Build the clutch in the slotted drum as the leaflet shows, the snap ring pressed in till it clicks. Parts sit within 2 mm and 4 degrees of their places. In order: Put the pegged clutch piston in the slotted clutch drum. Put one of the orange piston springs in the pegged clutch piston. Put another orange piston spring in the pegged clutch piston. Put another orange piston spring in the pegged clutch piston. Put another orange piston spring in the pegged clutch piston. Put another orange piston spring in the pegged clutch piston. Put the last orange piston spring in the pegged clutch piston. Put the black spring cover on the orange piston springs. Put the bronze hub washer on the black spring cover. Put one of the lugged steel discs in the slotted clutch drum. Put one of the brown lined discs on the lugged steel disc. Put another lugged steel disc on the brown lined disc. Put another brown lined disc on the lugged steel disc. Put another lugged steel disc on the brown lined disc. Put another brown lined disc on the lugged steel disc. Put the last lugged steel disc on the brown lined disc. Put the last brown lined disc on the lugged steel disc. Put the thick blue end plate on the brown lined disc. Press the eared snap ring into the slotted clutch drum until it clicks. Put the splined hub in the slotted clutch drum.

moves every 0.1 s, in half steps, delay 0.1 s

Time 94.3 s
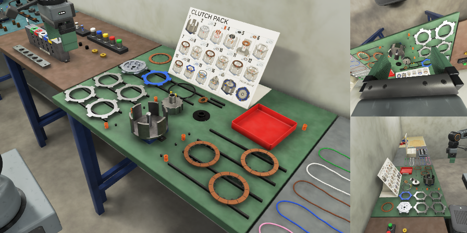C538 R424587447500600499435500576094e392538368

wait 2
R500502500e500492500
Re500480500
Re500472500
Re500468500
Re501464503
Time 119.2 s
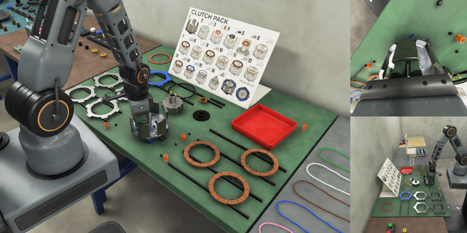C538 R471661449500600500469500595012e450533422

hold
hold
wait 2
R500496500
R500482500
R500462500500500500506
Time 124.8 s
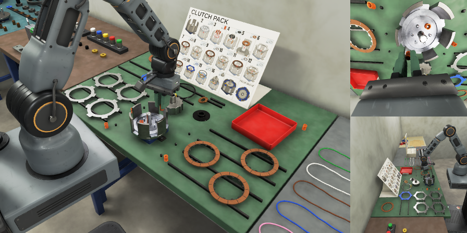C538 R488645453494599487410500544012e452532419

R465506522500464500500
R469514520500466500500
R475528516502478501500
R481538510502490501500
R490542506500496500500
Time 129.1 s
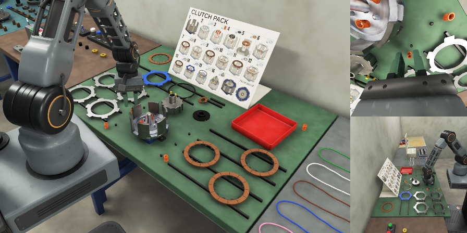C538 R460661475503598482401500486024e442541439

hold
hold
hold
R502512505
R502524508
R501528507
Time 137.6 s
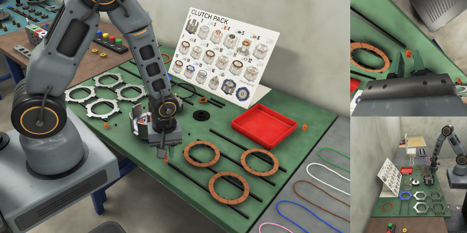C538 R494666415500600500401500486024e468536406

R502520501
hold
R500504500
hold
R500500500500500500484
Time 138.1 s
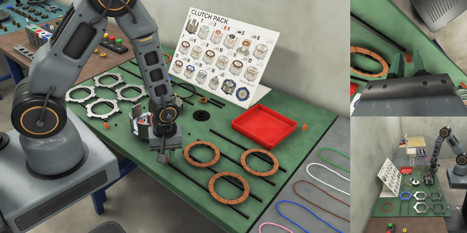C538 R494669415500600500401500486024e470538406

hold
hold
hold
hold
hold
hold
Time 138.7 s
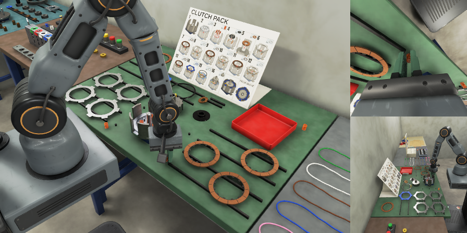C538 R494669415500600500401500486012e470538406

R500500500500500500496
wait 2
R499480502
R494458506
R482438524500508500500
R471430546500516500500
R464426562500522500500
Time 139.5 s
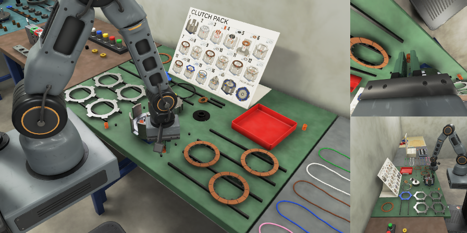C538 R491658420500600500400500492012e458530405

R457430570502524501500
R453444579502528501500
R448466583501530503500
R454506575501526503500
R467538557502520501500
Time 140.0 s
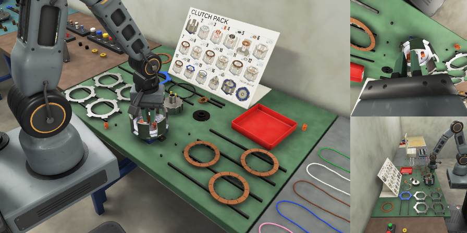C538 R479647439500600499401500516012e444526408

R483550532502512501500
R495542513
R499526502
hold
hold
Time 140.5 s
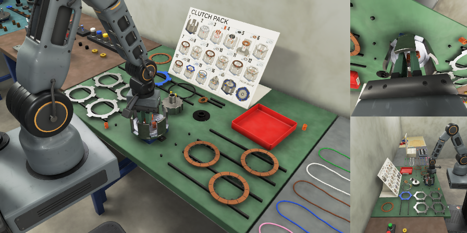C538 R477655444500600500402500521012e449530415

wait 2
R502502501
R503504499
R503506499
R503506499
R502508501
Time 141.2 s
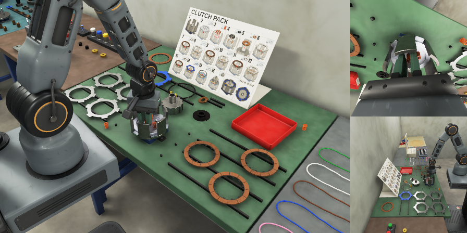C538 R477656443500600500402500521012e450530416

R502510501
R500512500
R500512500500500500510
R500508500500500500506
R500502500
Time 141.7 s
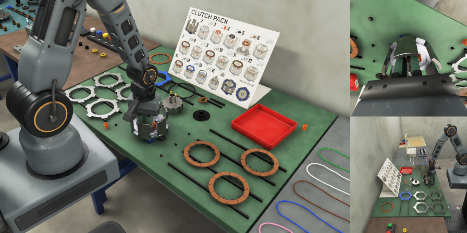C538 R477659443500600500402500521012e452532418

hold
hold
hold
hold
hold
R500478500
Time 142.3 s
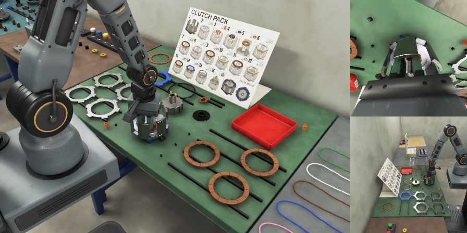C538 R477659443500600500402500521018e452532418

R500458500500500500506
R493442501500504500500
R486444504500512500500
R469462511500532500500
R451486514500554500500
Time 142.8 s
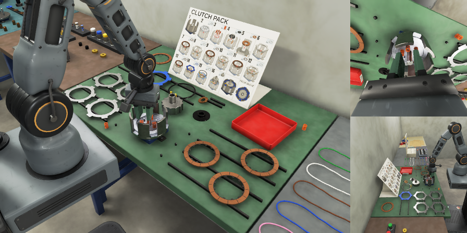C538 R475647444500600500404500527024e443526410

R440502518499566502500
R439506519499570502500
R438508518502572501500
R438512518502570501500
R438522518500568500500
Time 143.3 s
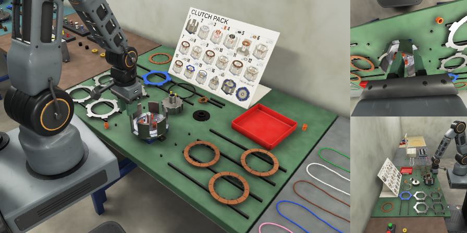C538 R460648449500600500436500577024e437525412

R438534521500568500500
R438546521501568503500
R440552518501566503500
R451546514502552501500
R465532510502538501500
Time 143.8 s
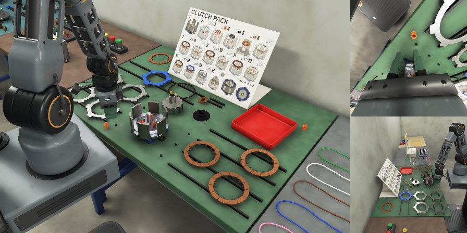C538 R444659454500600500490500600024e434530425

R482516504502520501500
R495506502
hold
hold
R503510504
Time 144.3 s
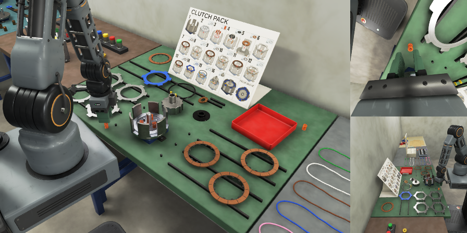C538 R440662455500600500503500600024e434531428

R502522508
R504528509
R502526505
R502522501
R500518500
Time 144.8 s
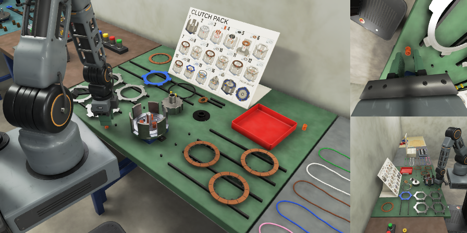C538 R441667456500600500503500600024e435536434

R500510500
R500504500
hold
R500500500500502500485
hold
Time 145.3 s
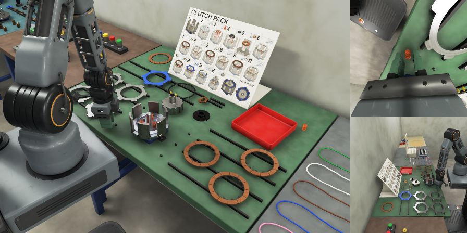C538 R441669456500600500503500600024e436537436

R500500500
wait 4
R500500500500500500496
hold
hold
R502480501
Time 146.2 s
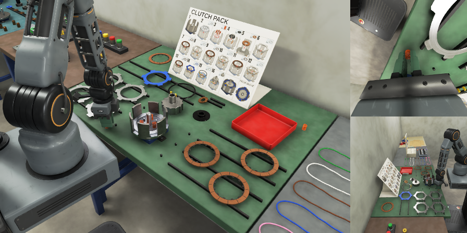C538 R441669456500600500504500600012e436537436

R507458499500498500500
R529440497498492499500
R555432496497488501500
R573426496499484502500
R581430494500482500500
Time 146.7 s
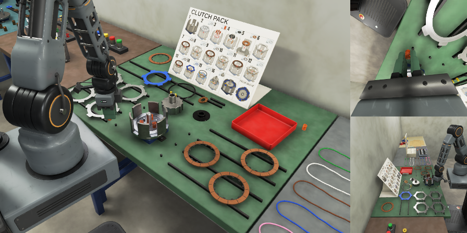C538 R449656456499600500497500600012e437528420

R590444494499480497500
R600462495499478497500
R608480495498476499500
R608498495498476499500
R591524495498480499500
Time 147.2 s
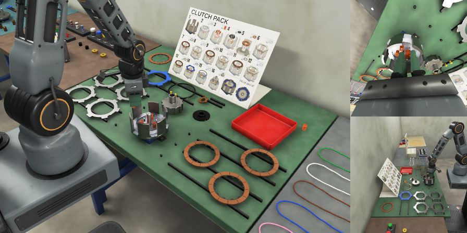C538 R474645454499600500478500598012e444528414

R570546497501486498500
R540552497501492498500
R516544500
R502526501
hold
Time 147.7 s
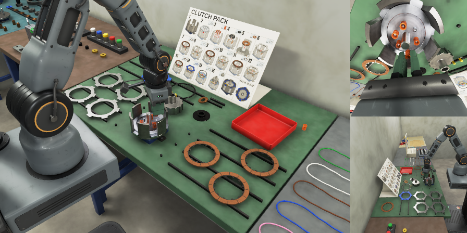C538 R486654454500600500469500595012e454533420

hold
hold
hold
R500502500
R501504498
R501506498
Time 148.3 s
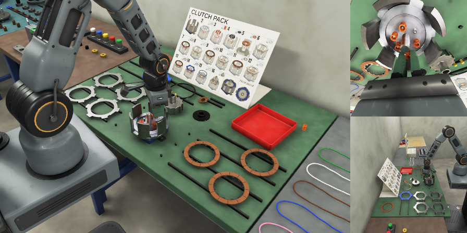C538 R486656454500600500469500595012e454534421

R500506500
R500508500
R502510501
R500512500
R500512500500500500510
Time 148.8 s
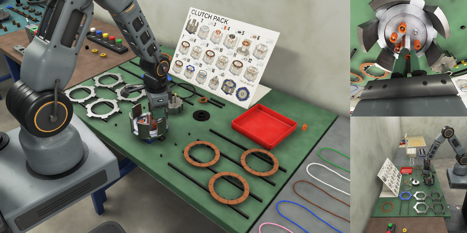C538 R486658454500600500469500595012e455535422

R500508500500500500506
hold
hold
hold
hold
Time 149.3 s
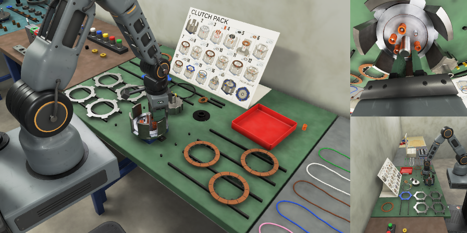C538 R486659454500600500469500595018e456536423

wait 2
R498478499
R503456499500500500507
R522442498499500497500
R548444496500500496500
R579468493502500492500
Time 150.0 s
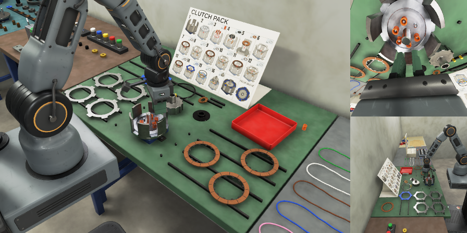C538 R491649453502600500469500595018e452531417

R602496492504500489500
R616514492505500487500
R617518493503500486500
R617518491503500486500
R617518491505500487500
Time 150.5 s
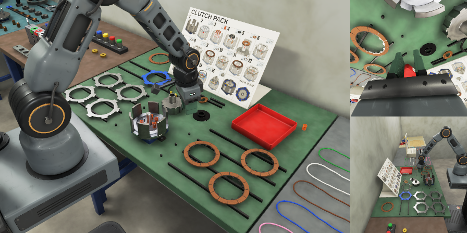C538 R519650451512599504469500595025e465538417

R617516491505500487500
R616516492504500484500
R616518492504500484500
R616518492503500486500
R617516491505502487500
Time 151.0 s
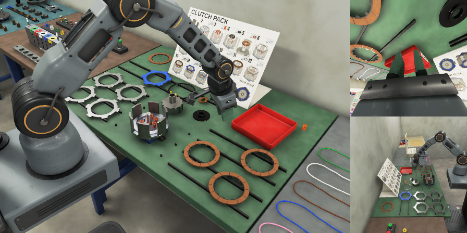C538 R550655449524597507469500595025e480551417

R617516491506502485500
R617518491504500484500
R616518492503500486500
R610516494505500487500
R601514494505500487500
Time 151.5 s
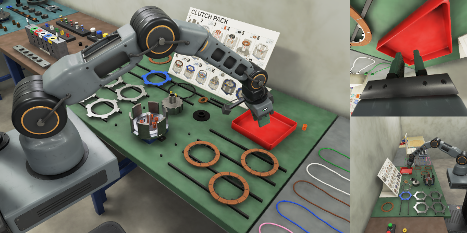C538 R577658447534593510470500595025e490566416

R578512495503500490500
R552510496502500492500
R528506499
hold
hold
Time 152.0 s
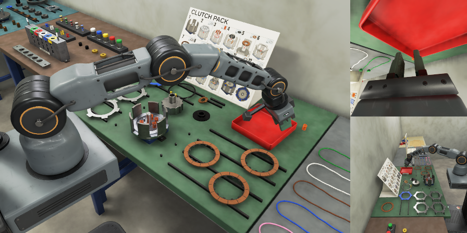C538 R592661445540591513470500595025e497583414

hold
B501500500
B509500498
B524500495
B540500490
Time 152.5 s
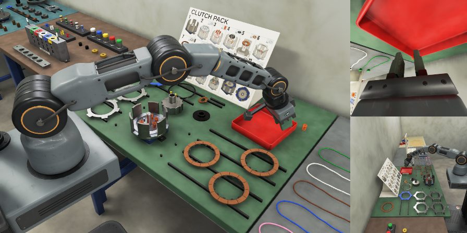C538 R595660447540591513470500596025e500583417

B550499488
B553499487
B548499489
B537500493
B520500496
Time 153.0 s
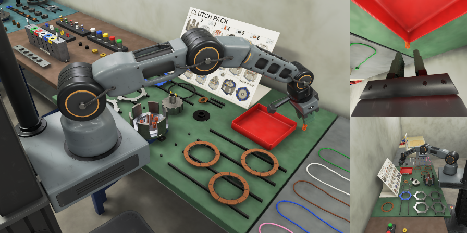C538 R616661455541591511474500597025e518583427

hold
hold
hold
hold
hold
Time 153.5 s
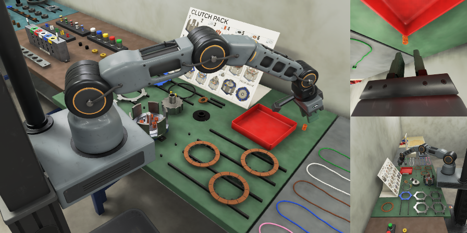C538 R618661456541591511475500597025e522583429

hold
hold
R500502500
R499512497
R499524497
R499528497
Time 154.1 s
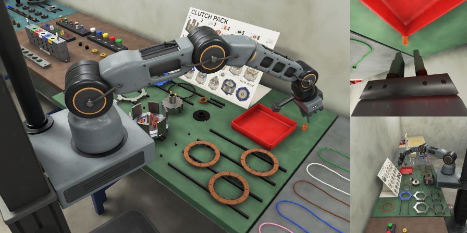C538 R618662456541591511475500597025e522585429

R500524500
R500522500
R500520500
R500512500
hold
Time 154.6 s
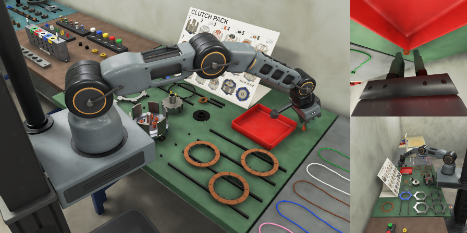C538 R618668456541591511475500597025e523588429

R500500500
R500500500500500500484
hold
hold
hold
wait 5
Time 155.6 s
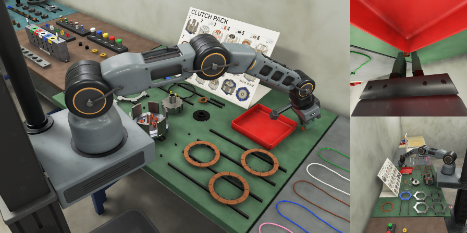C538 R618669456541591511475500597012e523588429

hold
R500500500500500500495
R500500500500500500504
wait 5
R499480497
R494462488500502500500
R475464459500506500500
R455484427500512500500
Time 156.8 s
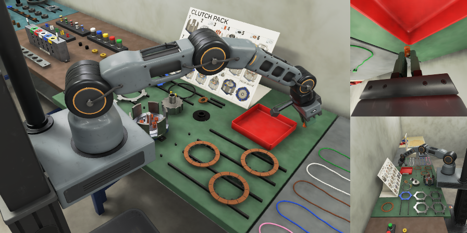C538 R616663452541591510476500597012e522580428

R445498407500514500500
R443504406500514500500
R453516422499512502500
R465524443499508502500
R482528469
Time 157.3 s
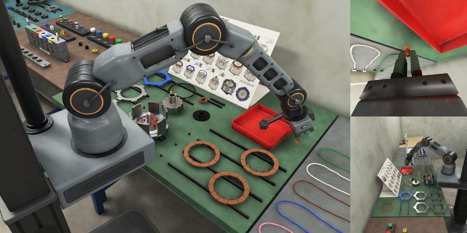C538 R603665431542591505487500599012e518565419

R494522488500502500510
R499514497500502500507
R502506501
hold
hold
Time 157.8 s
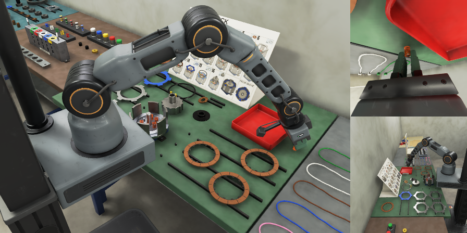C538 R603669430542591505488500599022e519567418

hold
hold
hold
R498480499
R498464499499500502505
R497462501500508504500
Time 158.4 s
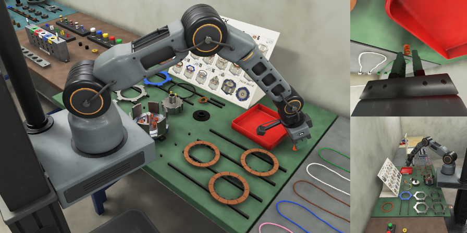C538 R602665430542591505488500599019e517564418

R497478501502520510500
R496490500503538517500
R494498499504554524500
R492500498505564527500
R492502498505566527500
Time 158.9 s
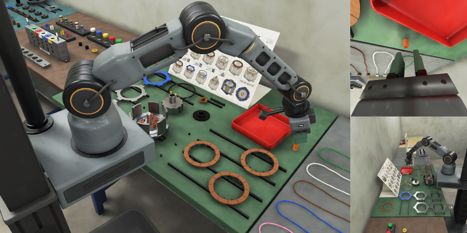C538 R601662430526596495526498597024e518566420

R491502500510564525500
R491502505516564523500
R491502505516564521500
R491502505516560521500
R494500504511538514500
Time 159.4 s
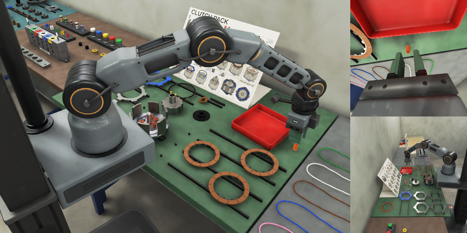C538 R599662430502600498575499567024e522575420

hold
hold
hold
R503512499
R503524499
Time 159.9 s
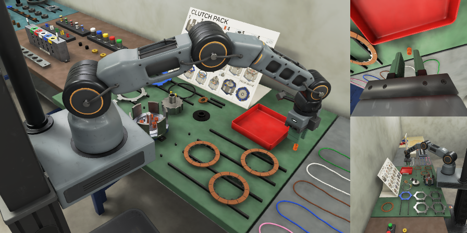C538 R598663431500600500579500562024e522577419

R502530501
R502526501
R502522501
R500518500
R500512500
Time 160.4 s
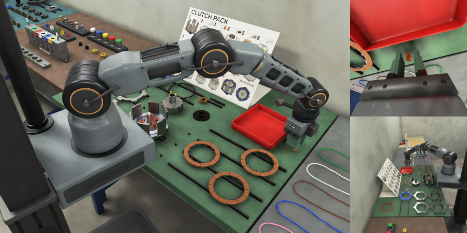C538 R599669431500600500578500562024e524581420

hold
hold
R500498500500500500484
hold
hold
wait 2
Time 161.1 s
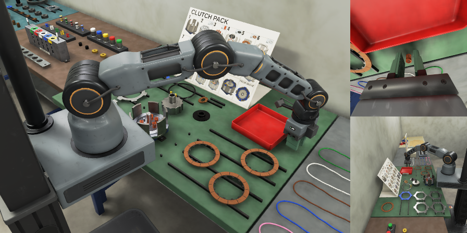C538 R599670431500600500578500562014e524582420

hold
hold
hold
R497480501500500500496
R489460504
R459450516500498500500
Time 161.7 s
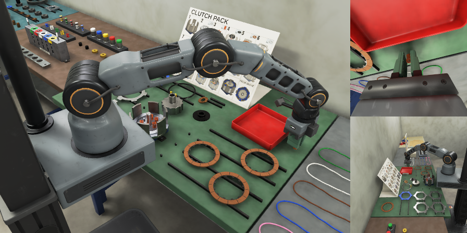C538 R599667431500600500578500562012e523581420

R428458530
R406466539500496500500
R399476540
R396480541499496502500
R395482543499496502500
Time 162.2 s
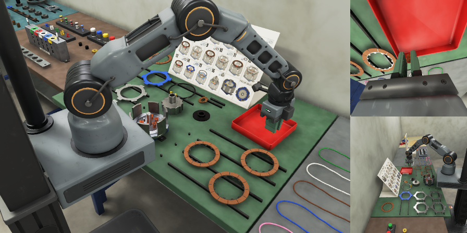C538 R575657440500600500577500564012e510554424

R395484543
R395484543500496500500
R395484543
R395484543501496503500
R397484543501496503500
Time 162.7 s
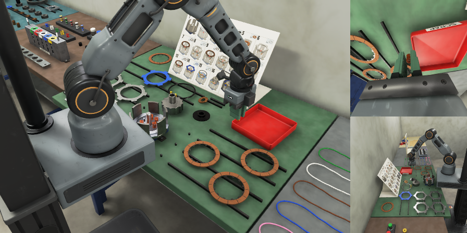C538 R547653452501600500574500567012e495540429

R397484543
R395484543500496500500
R395484543
R397484543501496503500
R397484543501496503500
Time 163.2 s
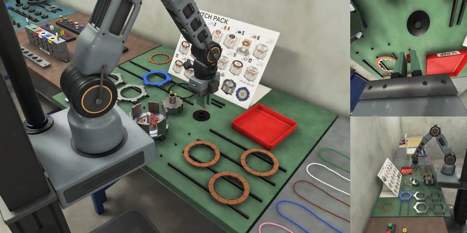C538 R523649461501600500572500569012e482532431

R402484542
R408486538500498500500
R431490529
R455492520501498503500
R479496512
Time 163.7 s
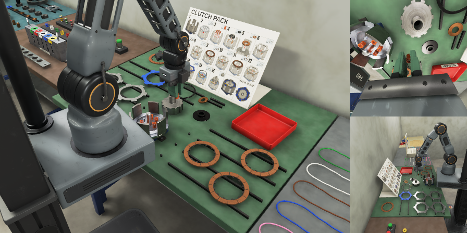C538 R499645471500600500571500571012e467527432

hold
R499500502500500500500
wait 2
B499500500
B491500502
B476500506
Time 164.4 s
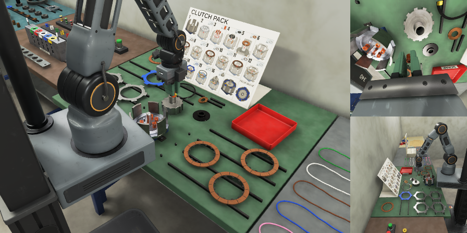C538 R498645471500600500570500571012e466527431

B460500511
B450499515
B448499515
B454499512
B466500508
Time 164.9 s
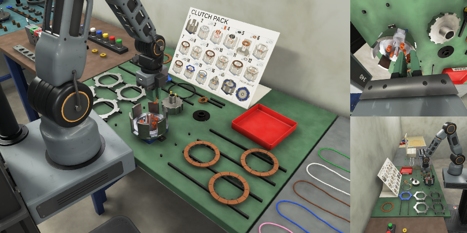C538 R480645461500600500568500573012e450527420

B482500504
hold
hold
hold
hold
